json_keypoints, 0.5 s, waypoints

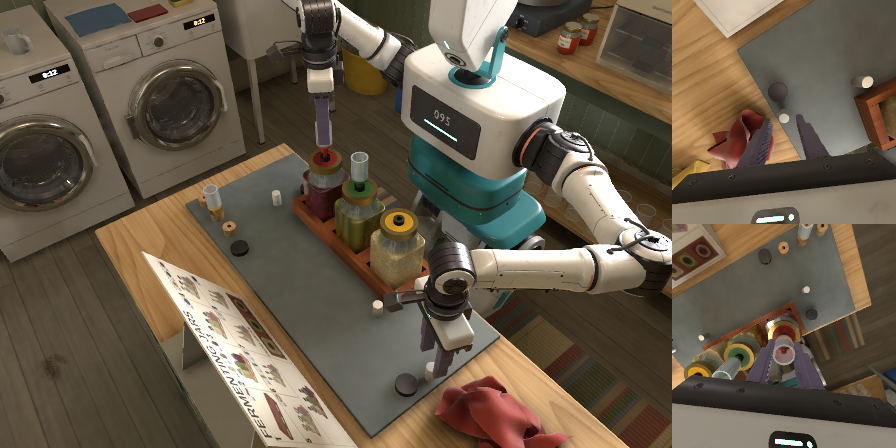R 374 -127 1147, 0 0 -100, -56 -83 0, 33. L 477 340 962, 0 0 -100, -34 -94 0, 45. Base. Camera 887 641 1824, -40 -57 -72, -80 60 -3
{"right": {"points": [374.5, -126.8, 1267.4, 389.4, -105.1, 1147.3, 359.4, -149.1, 1147.5]}, "left": {"points": [477.8, 340.2, 1081.5, 466.2, 309.8, 961.5, 488.6, 370.9, 961.5]}, "base": [0.0, 0.0, 0.000]}

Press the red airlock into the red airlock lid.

{"right": {"points": [374.0, -127.4, 1243.4, 380.1, -118.9, 1123.4, 368.7, -135.4, 1123.4]}, "left": {"points": [478.4, 339.6, 1081.8, 466.7, 309.9, 961.6, 489.2, 371.0, 961.9]}}
